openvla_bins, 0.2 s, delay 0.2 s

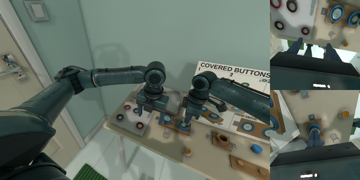R 240 136 513, 0 80 60, -44 54 -72, 0. L 64 114 474, 0 79 61, 89 28 -37, 80. Base. Camera 488, 0 -80 -60

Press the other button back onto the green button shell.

128 128 128 128 128 128 0 128 128 128 128 128 128 185 128 128 128
